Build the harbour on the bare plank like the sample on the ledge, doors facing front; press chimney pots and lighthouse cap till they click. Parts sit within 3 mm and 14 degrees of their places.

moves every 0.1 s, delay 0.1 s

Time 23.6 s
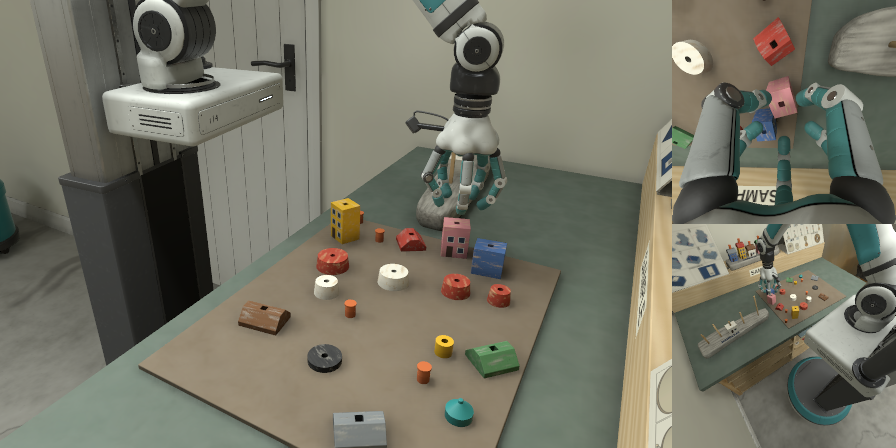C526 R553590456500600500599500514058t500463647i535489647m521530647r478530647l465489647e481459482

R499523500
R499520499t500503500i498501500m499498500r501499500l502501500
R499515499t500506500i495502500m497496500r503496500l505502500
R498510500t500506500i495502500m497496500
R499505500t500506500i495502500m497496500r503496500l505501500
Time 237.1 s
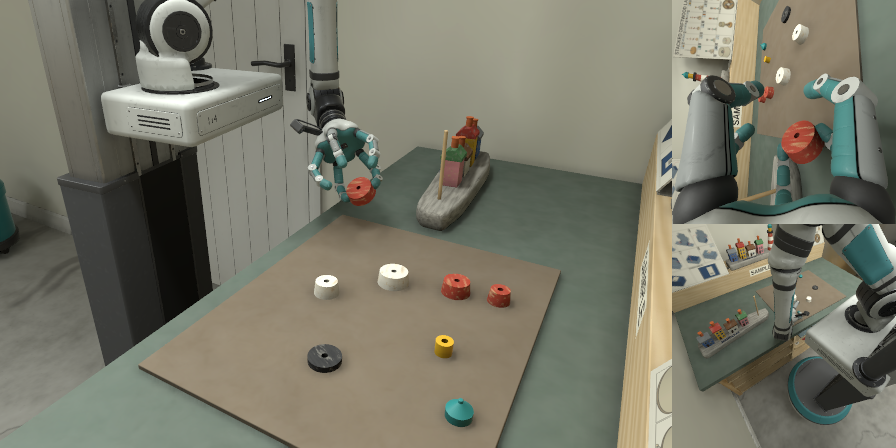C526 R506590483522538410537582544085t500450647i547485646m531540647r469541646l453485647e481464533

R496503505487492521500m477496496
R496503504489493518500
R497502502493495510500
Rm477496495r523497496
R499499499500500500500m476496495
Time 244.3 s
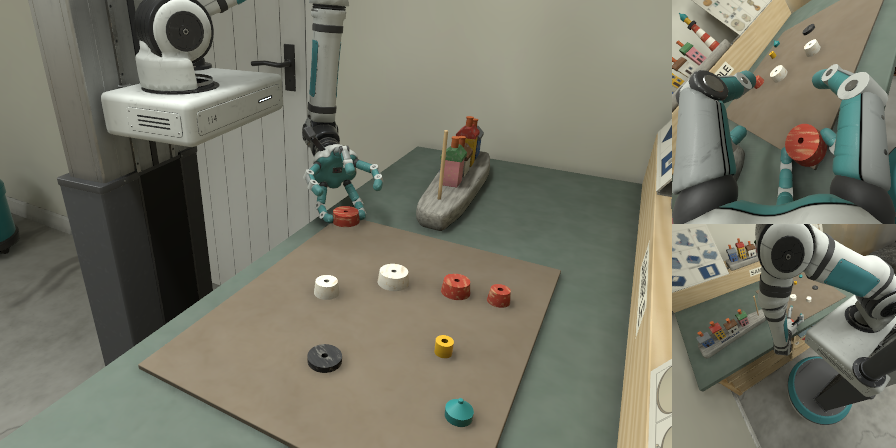C526 R504601487524524406494597523107t500438647i559481647m533552647r467552647l441481647e489484545

Rr497501499
Rm502500500
Rm503499500r497501500
Rr497500500
Rm502499500
Rr500499501
R499498499t500498500i502499500m502501500r500501501l497499500
R499491499
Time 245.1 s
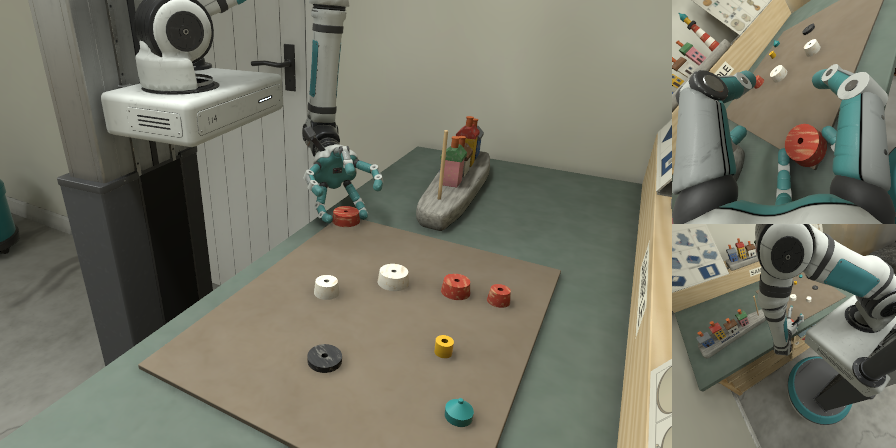C526 R504601487524524406494597523109t500438647i559481647m536550647r463551646l441481647e489484545

R500483498
R502481497504500499500
R503483496509501498500
R503487495514502497500
R503490494517502496500
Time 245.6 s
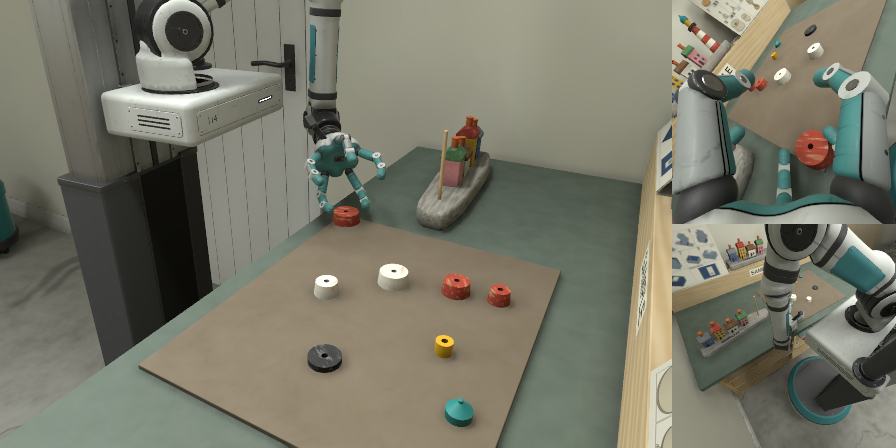C526 R505594486524530407495595529112t500436647i561480647m538551647r463552647l439480647e485474540

R503491493519503496500
R503492492520504497500
R503494491521505497500
R502497490521505497500
R501499490520506497500
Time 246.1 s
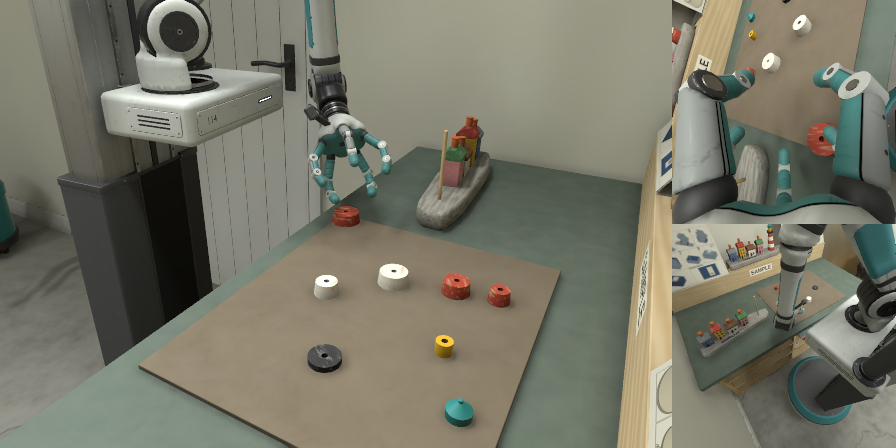C526 R507591483521558422504580560112t500436647i561480647m538551647r463552647l439480647e474455523

R500500490520506498500
R498502491520506498500
R496503491520507499500
R494504492520508500500
R493504494520508500500
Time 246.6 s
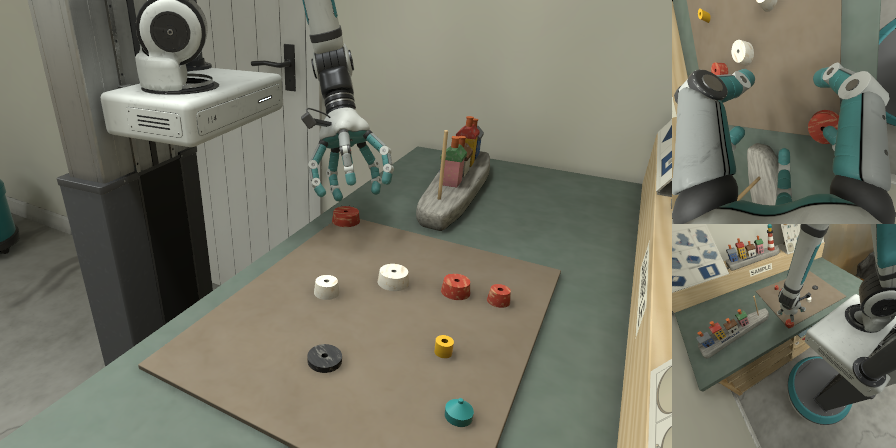C526 R507592478516583446515552584112t500436647i561480647m538551647r463552647l439480647e463445507

R492503496520508500500
R491503497520508501500
R492502497517507501500
R494501498514505501500
R494501499512505502500
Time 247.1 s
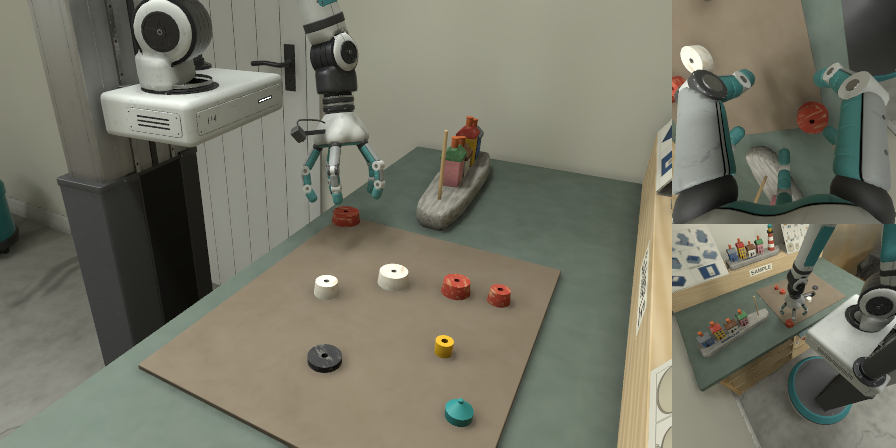C526 R503595477509597476528521594112t500436647i561480647m538551647r463552647l439480647e456441497

R493501499512505502500
R493501499512505502500
R494501499511505502500
R495501500510504502500
R496500501508503502500
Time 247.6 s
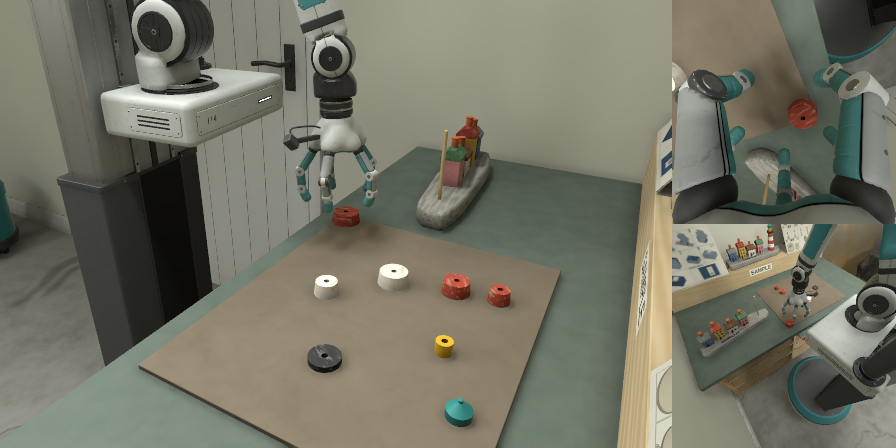C526 R500596477505600497536502593112t500436647i561480647m538551647r463552647l439480647e455441492

R497500501506502501500
R498499500503502501500
hold
R499499499500500500500
hold
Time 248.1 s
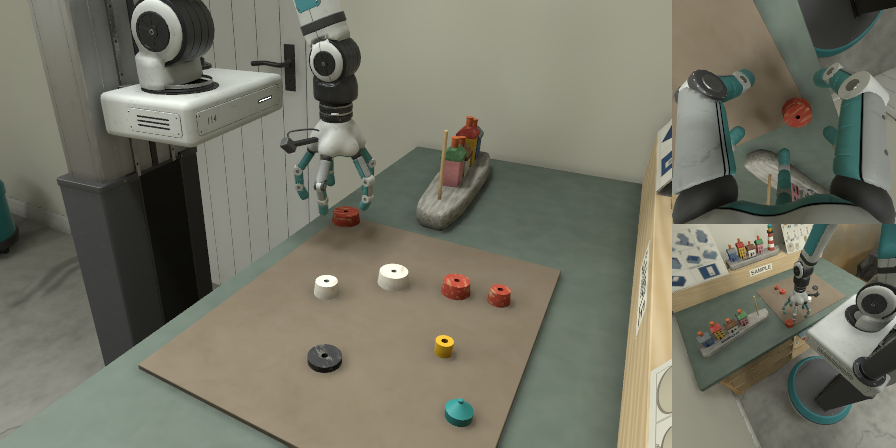C526 R499596478502600505540494591112t500436647i561480647m538551647r463552647l439480647e455442489

hold
R498505500
R498512500
R499518500501500500500
R500522500
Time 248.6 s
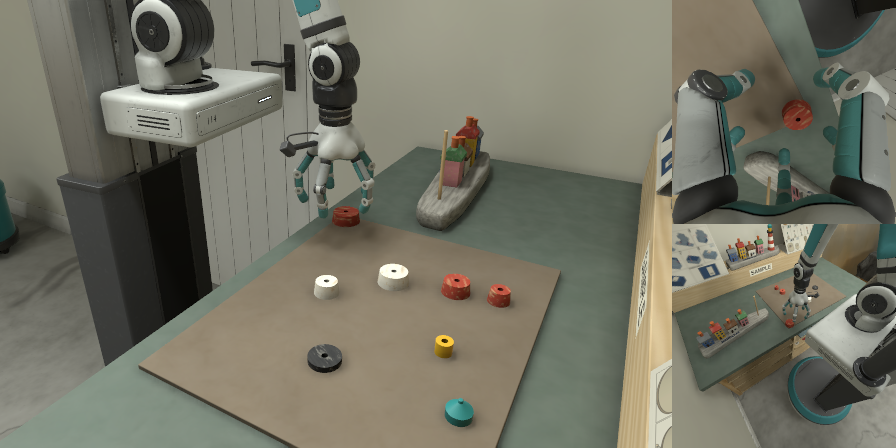C526 R499598478502600505540494592112t500436647i561480647m538551647r463552647l439480647e458443488

R499523500
R498521500t500502500i499500500m499499500r500499500l501500500
R499515500t500505500i496501500m497496500r502496500l504501500
R499510499t500508500i493502500m495493500r504493500l507502500
R499505499t500510500i490503500m494492500r506492500l510503500
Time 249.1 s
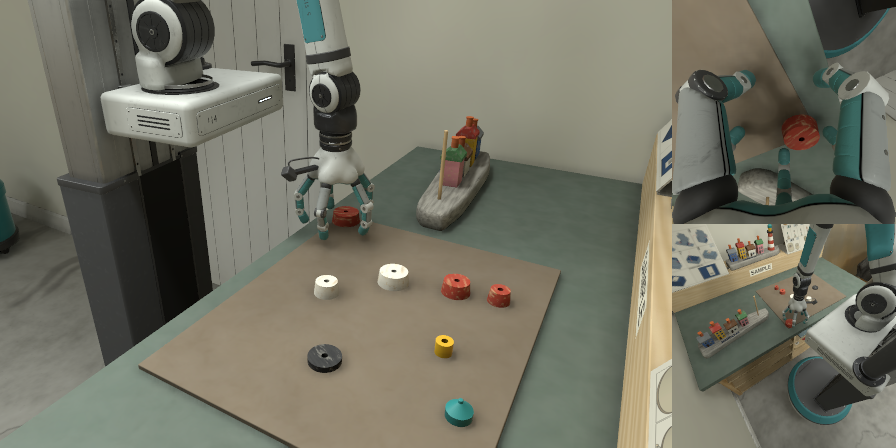C526 R499609478502600506540493591111t500437647i561480647m537551647r463552647l439480647e469450484

Rt500510500i489504500m493491500r507491500l511503500
Rt500502499i497501499m498497499r502497499l503501499
Rt500503499i495502499m495494499r504494499l506502499
R498499500t500502499i496502499r505495499
Rt500506499i493503499m493493499r507493499l507503499
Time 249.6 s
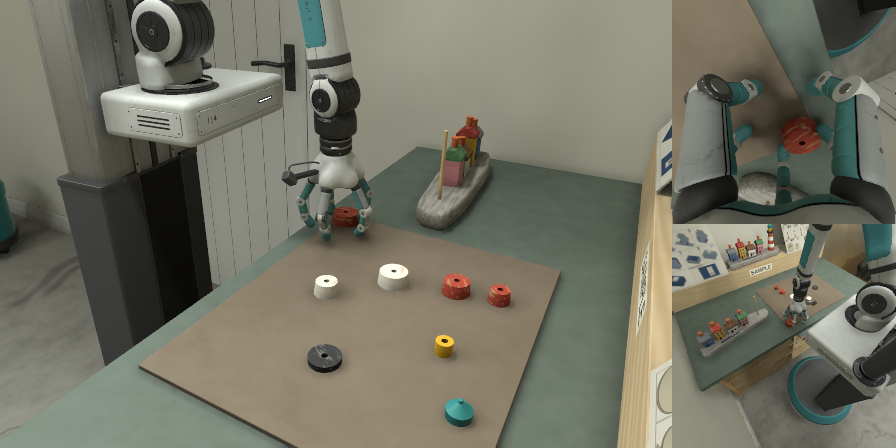C526 R499611478502600506540493591088t500449646i549484646m531541646r468542647l451484646e471451484

Ri494502499
Rm494496499r506496499
Rt500498501i503499501m498503500r503501500l498499501
Rr504502500
Ri503499501m497504501
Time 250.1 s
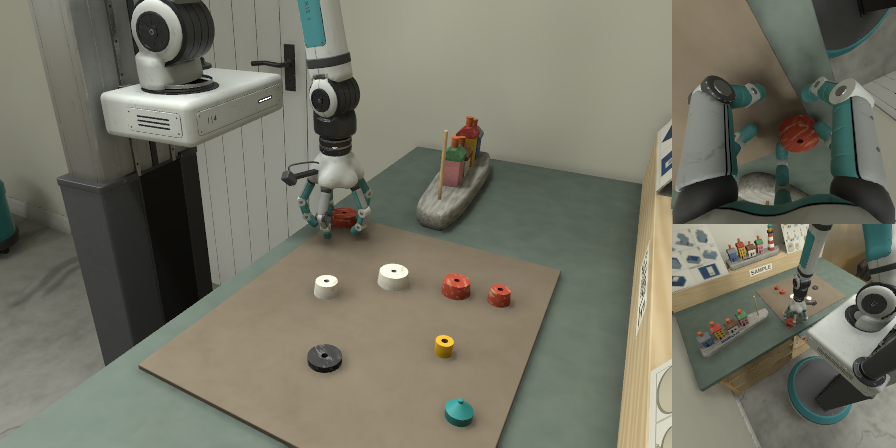C526 R499611478502600506540493591080t500454646i543486646m531536646r468538646l457486646e471451484

Rm496503500r505501500
Rm495502500r505501500
R499495500m494501500r506500500
R499489500m493499500
R502485500r507499500
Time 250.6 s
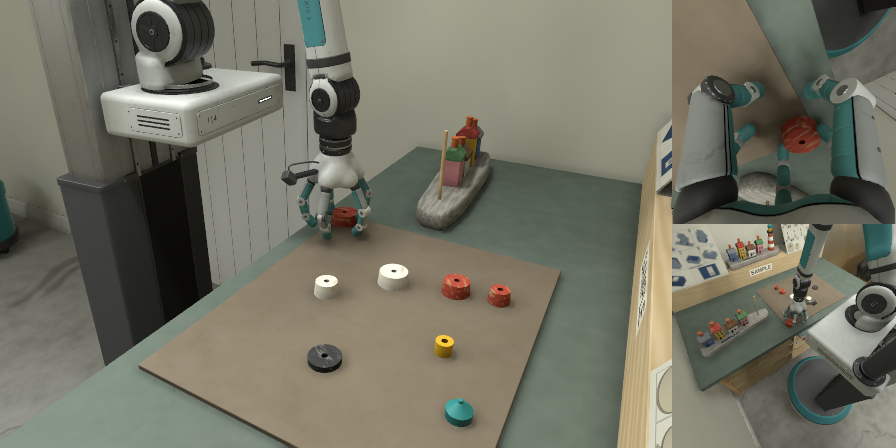C526 R499610478502600506540493591085t500452646i546485646m531542647r469541647l455485647e470450484

R505483501m493498499r507498499
R506486502m492498499r508498499
R505490502m492497499r508497499
R503495501
Rm491497499r509497499
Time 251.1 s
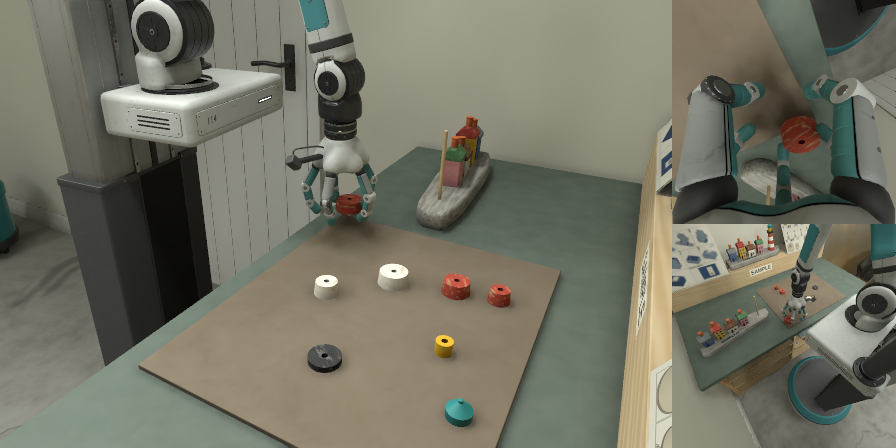C526 R502603479503600506540494591085t500452646i546485646m531541647r469541647l455485647e464446487

hold
Rm490497498r510497498
hold
R499491500
R500479500m489497498r511497498
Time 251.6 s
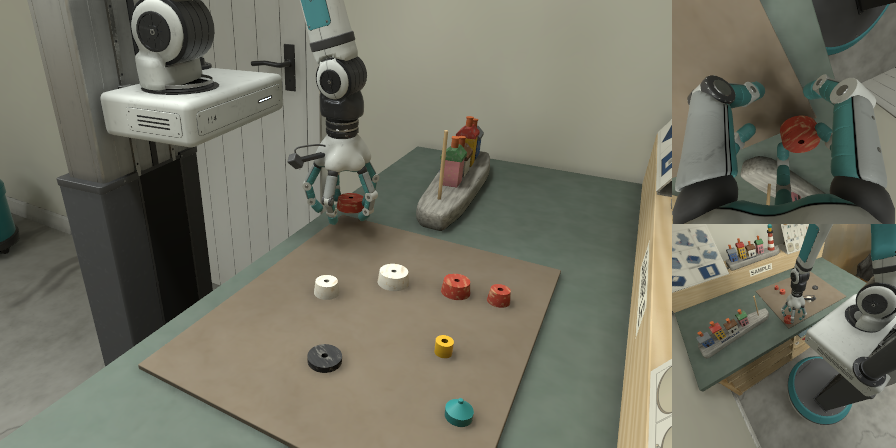C526 R502603479502600506540493591083t500452646i546485646m531539647r469540647l455485647e464446487

R504467503500503500500
R510459506500508500500r512497498
R516457509500516500500m488498499
R520461512499526501500
R522465513499531501500m487498498r513497498
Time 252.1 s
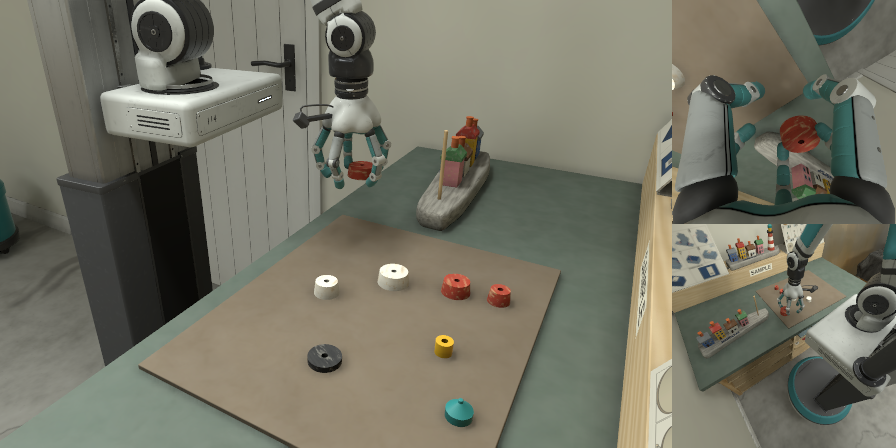C526 R508584482503600505555494583083t500452646i546485646m531539647r470540647l455485647e450439493

R524468514500533500500m487498498
R526470514500533499500m486498498
R527471515500533499500r514497498
R528473516500533499500
R529475517501533499500m485498498
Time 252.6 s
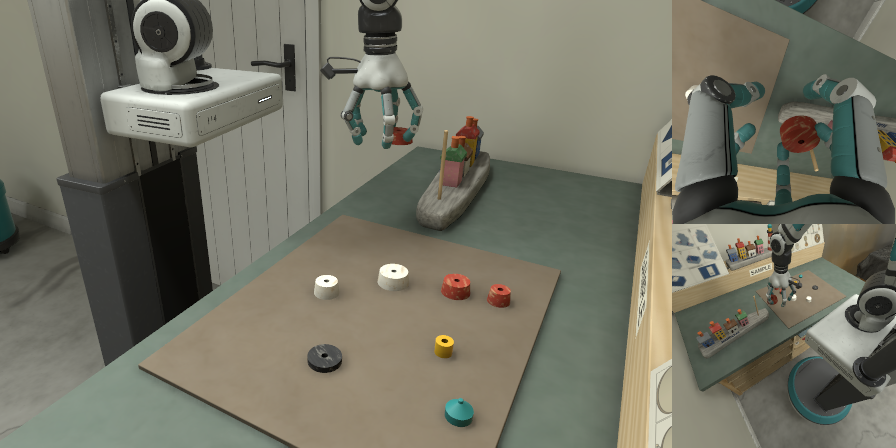C526 R522568490505600501593495537083t500452646i546485646m530539647r470540647l455485647e443437498

R531478518501533498500r515496498
R532481518501533498500
R530488517501531498500
R528496516501527498500m484498497r516496497
R521503513501522498500
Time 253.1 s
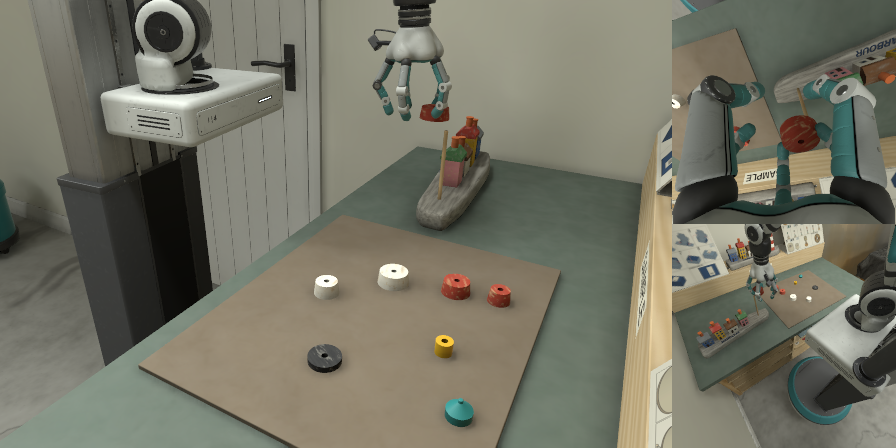C526 R538559500507600498598492480082t500452646i546485646m530539647r470539647l455485647e448439500

R513509508501517498500m483498497
R505509503500511499500r517497497
R501505500500506499500m483499497
R499501500m482499497
hold
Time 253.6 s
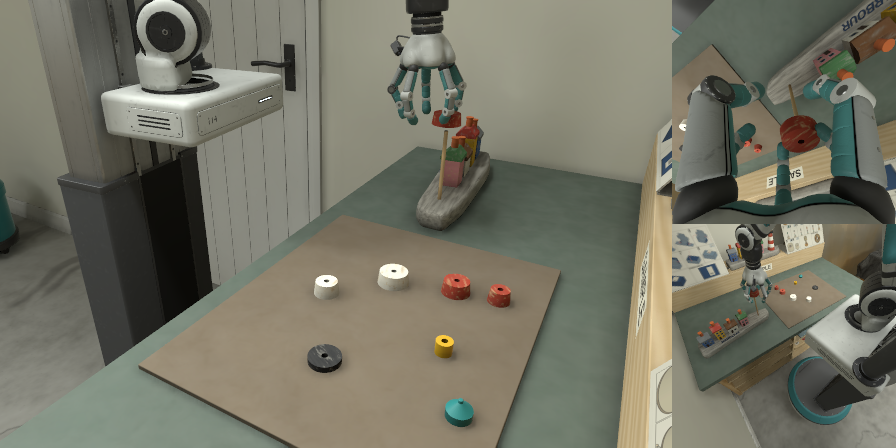C526 R544563503508600496590491458082t500452646i546485646m530539647r470539647l455485647e455441502

Rr518497496
R499499499m482499497
Rm481499497
Rr519496496
hold
hold
Rm480498496r520496496
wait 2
R499503500m479498496r521496496
R499506500501500499500
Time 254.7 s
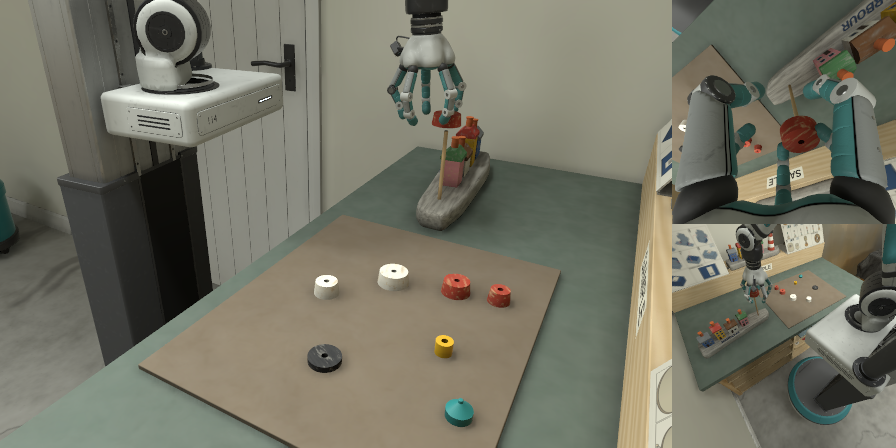C526 R544563503509600496590491458083t500452646i546485646m530540647r470539647l455485647e455441502

R499509500
R499511500r522496496
R499515500m478497496
R499519499500500498500
R498526499498500495500r523495495
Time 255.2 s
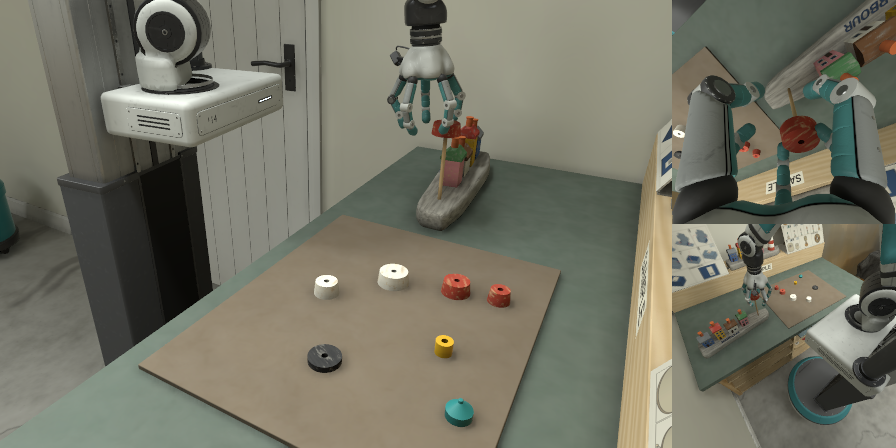C526 R544569503509600497590490458083t500452646i546485646m530540647r470540647l455485647e459443502

R497531500497500493500
R498535500496500492500m477497495r523496495
R498537500496500492500
R498538500r524496495
R498536500
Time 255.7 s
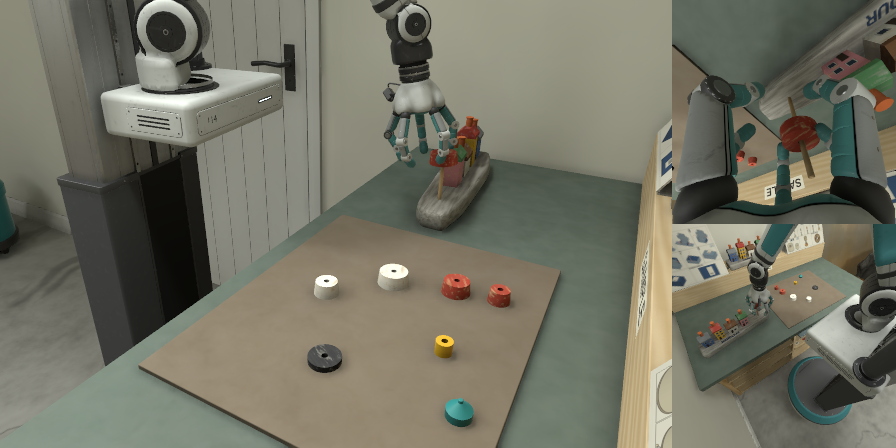C526 R544586503520598492588478459082t500452646i546485646m530539647r470539647l455485647e466446504

R499531499m476497495
R499526499r525495495
R499519499
R499513500r525496494
R499508500
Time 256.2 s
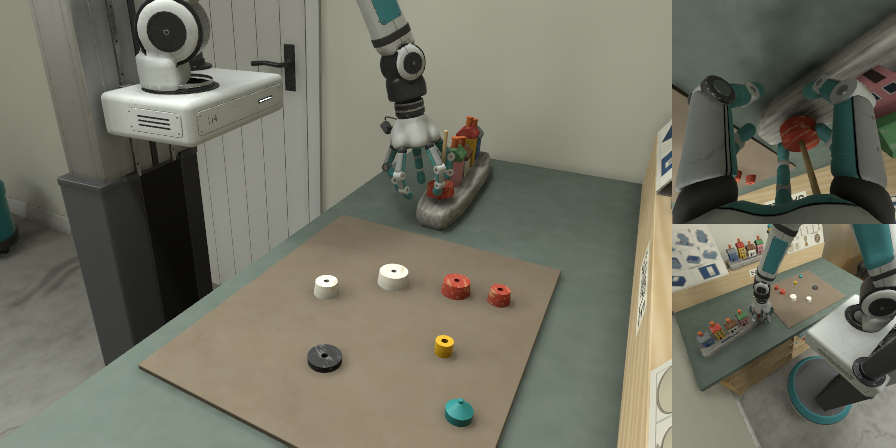C526 R544602503521597492588477459082t500452646i546485646m530539647r470539647l455485647e478454504

R499505499m475497495r526496494
hold
hold
R498500500m474497495
Rr527496493
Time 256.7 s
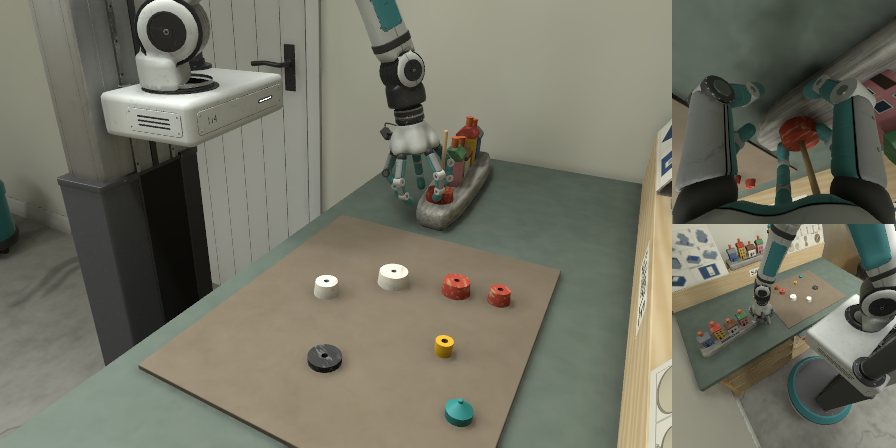C526 R544605503522597491588477459082t500452646i546485646m530540647r470539647l455485647e480455505

Rt500498500i502499500m475498495r526497494l497499500
R497500500t500494500i506498500m477502495r524500494l494498500
R496501501t500491500i509497500m479505496r521504495l491497500
R495501501t500490500i510497500m482509497r519507496l490497500
R495500501t500489500i511496500m485511498r515510498l489496500
R495500501t500490500i510496500m489513499r512512499l489496500
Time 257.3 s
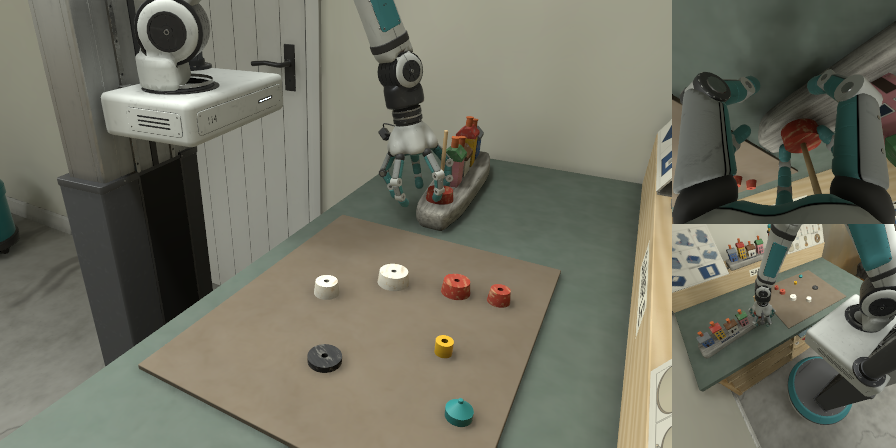C526 R543605504522597491588477459095t500443646i554483647m530545646r470545646l446483647e480455505

R496500501t500493500m490512499r510512499
R497500501i504499500m490511498r510511498l496499500
R498500501m490508498r509509499
R498500501m492506498r507507499
R498499500m493503499r506505499
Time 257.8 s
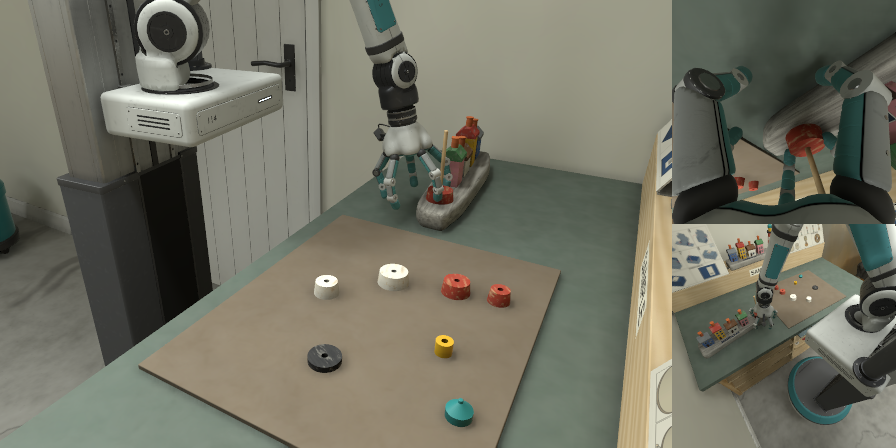C526 R541606505522597491588477459117t500433646i564479647m531560646r470558646l436479647e479455505

R497500500m495501500r505503499
R497500501m496500500r504502500
R496500501m496498500r503500500
Rm497497500r502498500
R497499500m498495501r501497500
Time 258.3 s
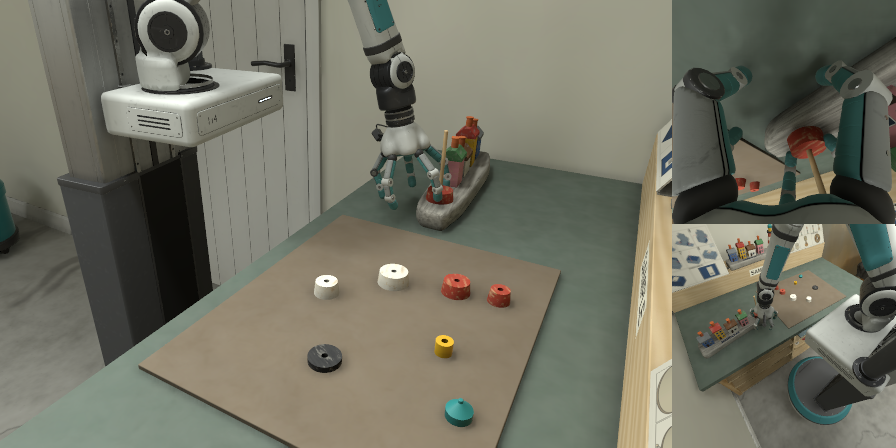C526 R540606505522597491588477459122t500433646i564479647m531563646r469563646l436479647e479455506

Rm499495501r500496501
Rm500494501r499495501
Rm501495501r499495501
Rm502496500r495495500
Rm505496500r494497500
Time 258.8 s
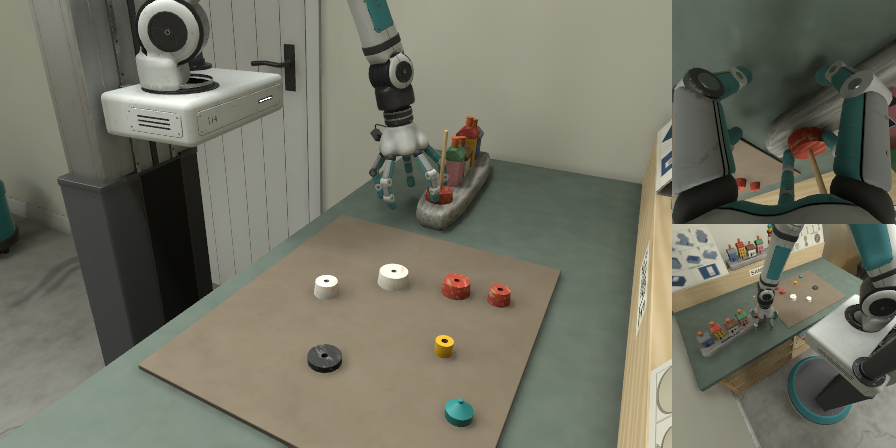C526 R539606505522597491588477459117t500433646i564479647m533557647r467558647l436479647e479455506

Rm506498500
Rm505500500r497500500
hold
hold
R499492500
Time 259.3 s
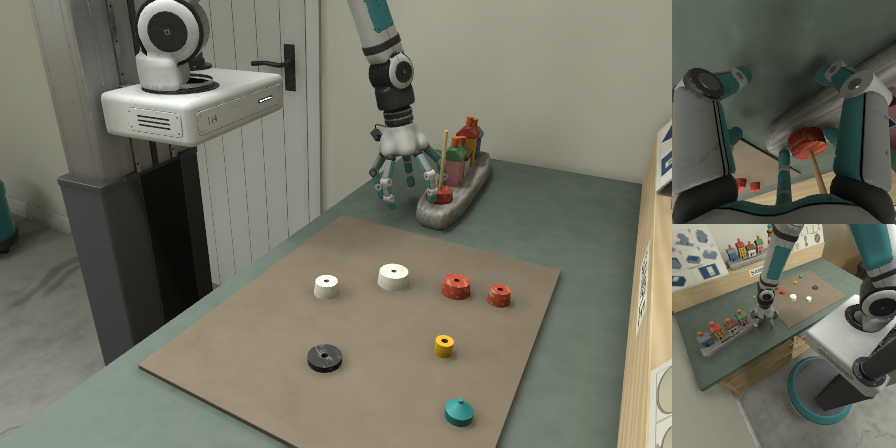C526 R539606505522597491588477459119t500432646i564479647m539554647r461554647l436479647e479455506

R499485500
R498477500
R498472499
R499461499
R499452499
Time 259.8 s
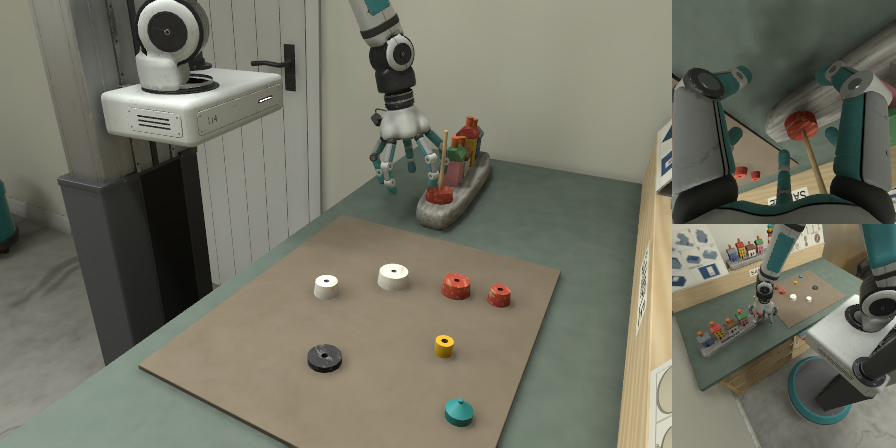C526 R539596505522597492588477459119t500432646i564479647m539554647r461554647l436479647e472450505

R499447500
R499447499
R499451498
R497459494t500503500i499500500m499499500r501499500l501500500
R493473484t500506500i496501500m497496500r502496500l504501500
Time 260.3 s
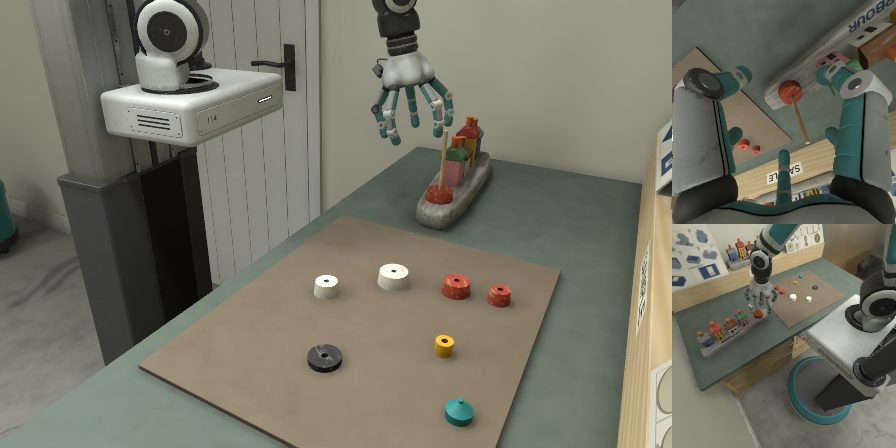C526 R539569505522597492588477459119t500432646i564479647m539554647r461554647l436479647e452440503

R489485473
R485498461500499501500i495501500m497496500r503496500l504502500
R483507453501497503500i495502500m498496500r503496500l504502500
R481514450501496504500t500501500l504501500
R481518450500496504500t500502500i498501500
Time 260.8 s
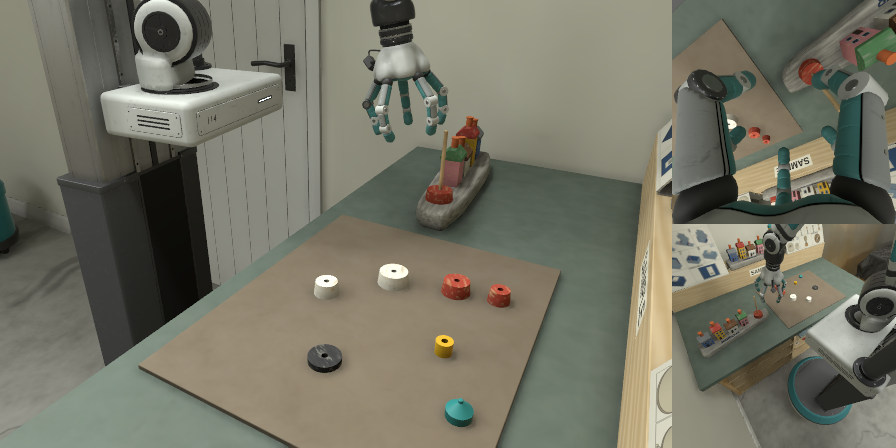C526 R532566487519598494590480461106t500438646i558481647m536549647r464549647l441481647e444438499

R481521450500496503500t500499500i498501500m499499500r501498500
R481523451500496503500t500503500i493502499m495494499r504494499l507502499
R481524451500496504500t500501500i499500500m499500500r500501500l501500500
R482525452500496504500i502499500r499502500l499500500
R482527452500496504500m502503500
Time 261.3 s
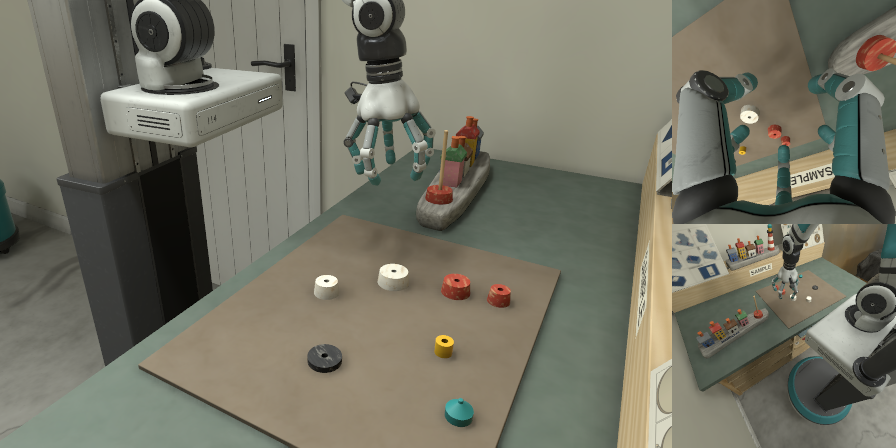C526 R523578461513599496594486468100t500440646i554482646m533546646r466546646l446482646e450440490

R482527454500496503500
R483525457500496503500
R484523461500496503500
R488519468500497503500
R490515476500498502500
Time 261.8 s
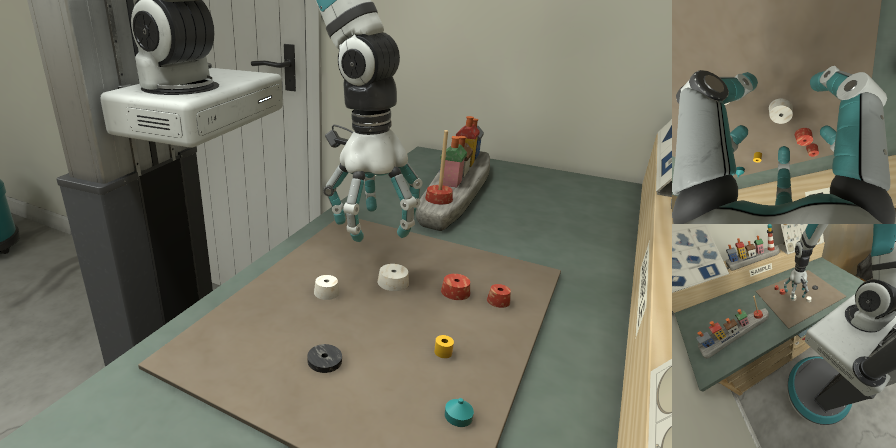C526 R514592438508600498597492475103t500440646i556482646m535548646r465548647l444482647e460447476

R493509485500499501500
R496505492
R498501497
R499500499
hold
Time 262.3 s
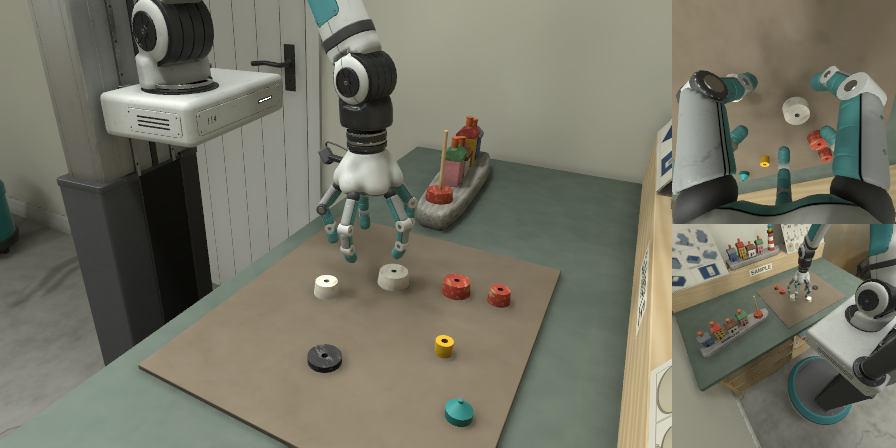C526 R512596432506600499597494476103t500440646i556482646m535548646r465548647l444482647e462450470

hold
hold
hold
R499499501
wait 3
R499505501
R499511501500499500500
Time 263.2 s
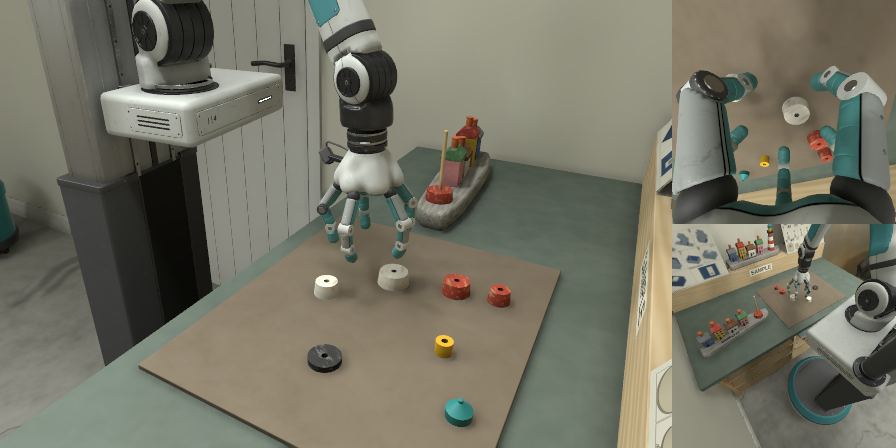C526 R512596432506600499597494476103t500440646i556482646m535548646r465548647l444482647e462450470

R500518501
R500522501
R499523501
R499520500500500500500t500502500i498501500m499498500r501498500l502501500
R499515500t500505500i495502500m497495500r503496500l505502500
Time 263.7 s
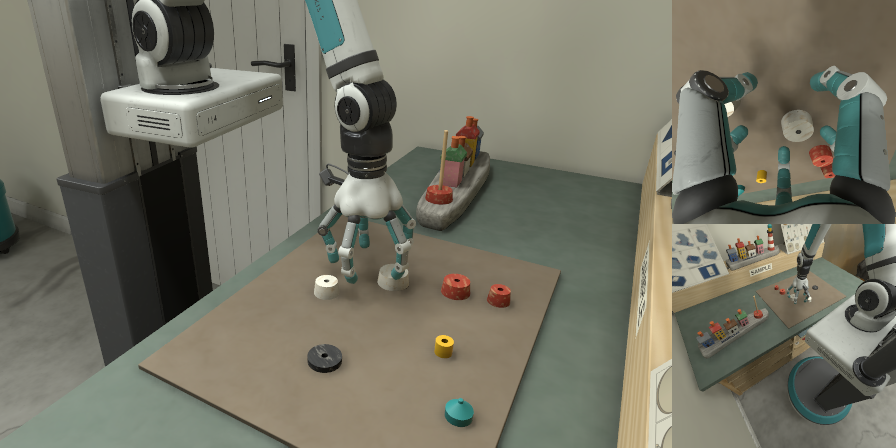C526 R512607433506600499597494477103t500440646i556482646m535548646r465548647l444482647e468455466

R499510500t500509500i492503500m495493500r505493500l508503500
R499505500t500510500i490503500m494492500r506492500l510503500
Rt500511500i490503500m494492500r506491500l510503500
Rt500502500i496501500m497497500r503497500l504501500
Rt500501499i496501499m496496499r504496499l504501499
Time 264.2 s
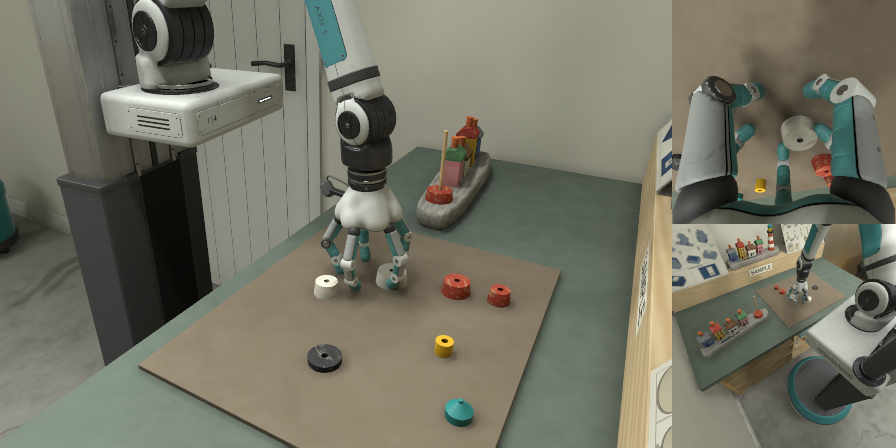C526 R513611433506600499597494477081t500453647i545485647m530539647r470539647l455486647e471459464

hold
Rm496497499
hold
hold
hold
hold
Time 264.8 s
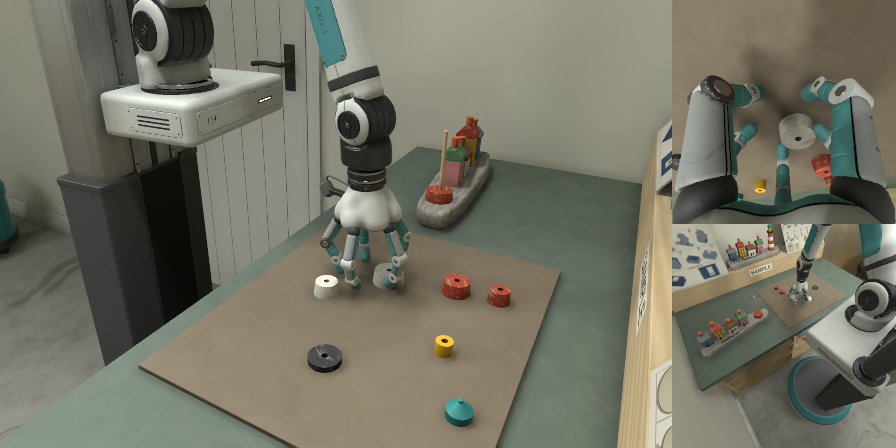C526 R512611433506600499597494477078t500453646i542486646m529537646r471537646l458486646e471459464

hold
hold
Rt500505500i494502499m494495499r506495499l506502499
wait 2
Rr506497499
Rt500498501i505499502m497503501r503502501l495498502
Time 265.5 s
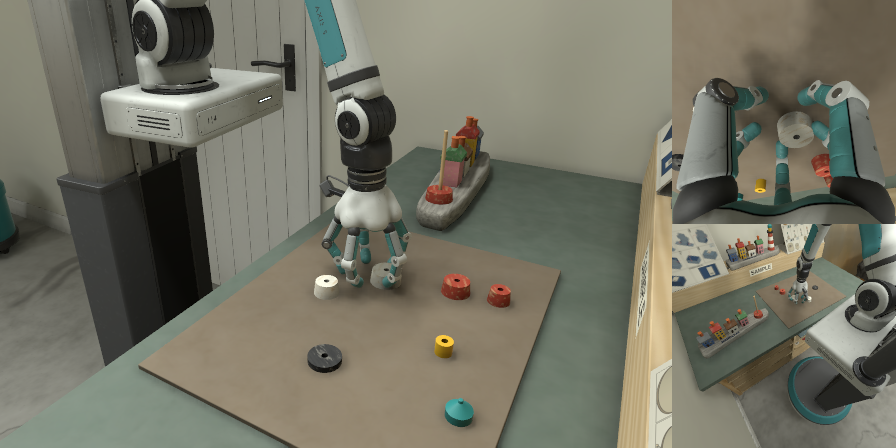C526 R512611433506600499597494477071t500458646i537488645m528533646r471534646l463488645e471459464

Rr503503501
Rm496503501r504503501
Rt500498500i503499500m497503500r503503500l497499500
R497499501t500495500i505498500m500506500r501505500l495498500
R495499501t500492500i508497500m503509500r498508500l492498500
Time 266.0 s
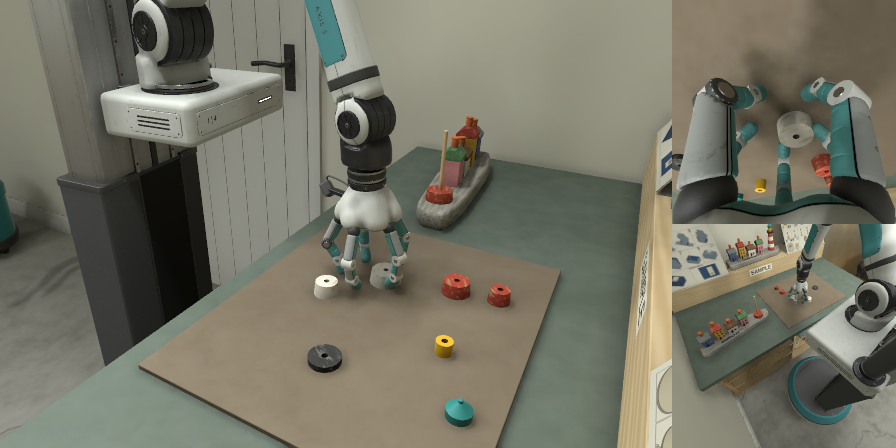C526 R512611433506600499597494477076t500455647i543486647m527538647r473538647l458486647e471459464

R495500501t500490500i510497500m506511499r495511499l490497500
R495500501t500489500i511496500m508511499r492511499l489497500
R495499501m505504500r494505500
R496499500m503500500r497500500
R496500501t500499500
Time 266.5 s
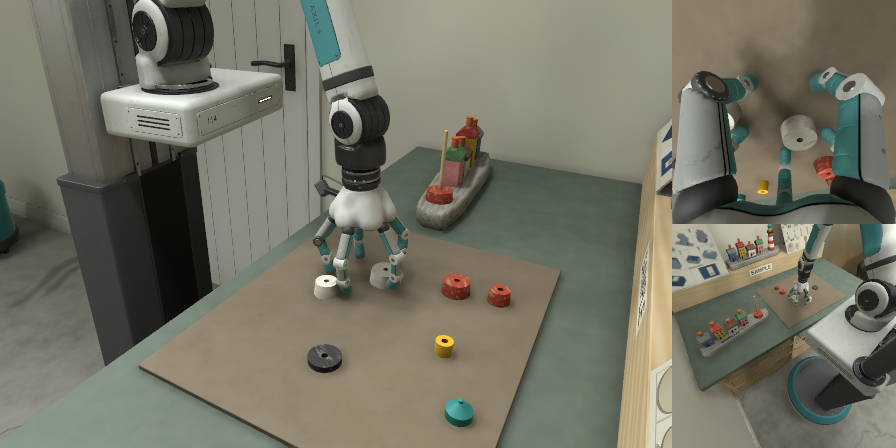C526 R510611434506600499597494477105t500441647i556482647m535550647r465550647l445482647e470458464

R495500501
R495499501
R495499501
hold
R497500501
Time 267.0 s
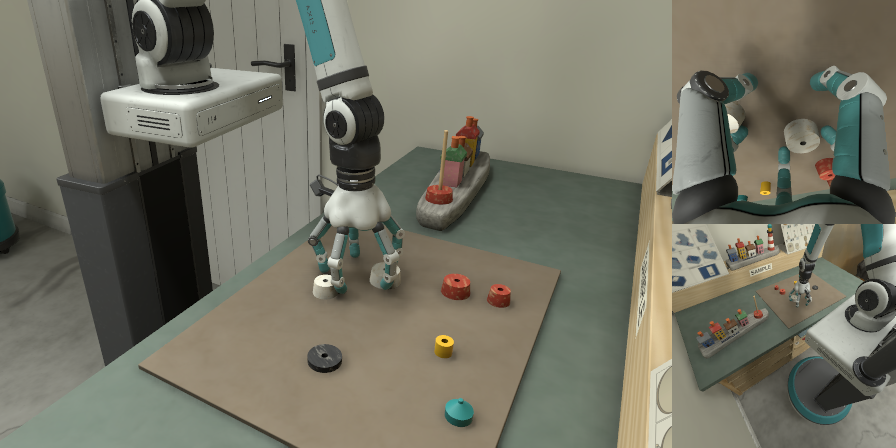C526 R508611434506600499597494477104t500441647i557481647m536549647r465549647l444482647e469457464

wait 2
R499499500
hold
R499498500t500502500i498501500m499499500r501498500l502500500
R499493500i497501500m498497500r502497500l503501500
R499488500t500506500i492503500m495493500r505493500l508503500
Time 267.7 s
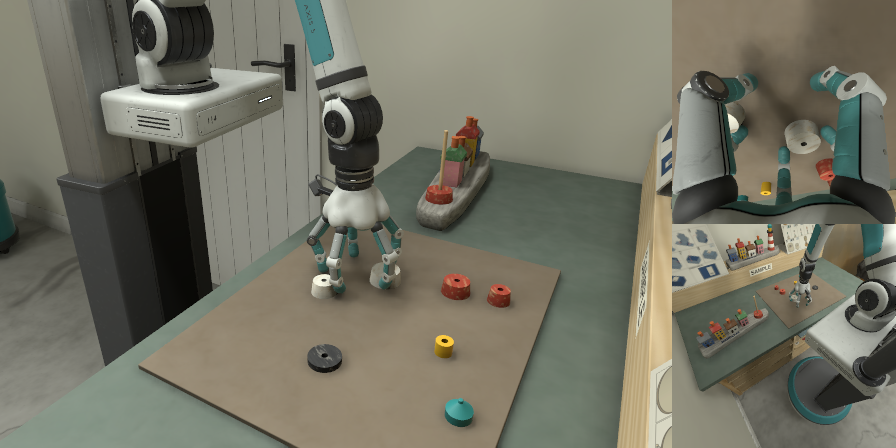C526 R508611434506600499597494477102t500442647i556482647m535548647r466548647l444482647e469457464

R500486501500502500500t500501500i499500500m500499500r500499500l501500500
R500488502500506500500t500499500m500501500r499501500l498499500
R501491505500512500500i503499500
R503494506500518500500
R505497507500522500500
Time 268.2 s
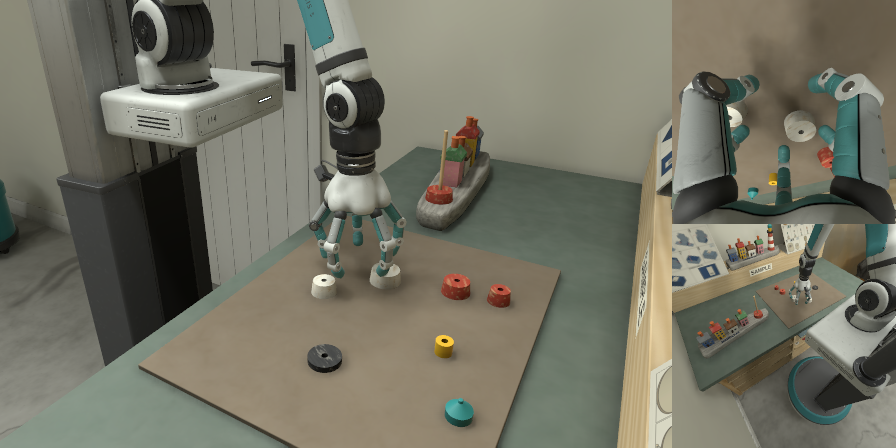C526 R508605436505600498594494465098t500443647i554482647m533546647r467546647l446482647e466454467

R506500507500523500500
R505505506500518500500
R502510503500512500500
R500511501
R499510500t500502500i498501500m499498500r501499500l502501500
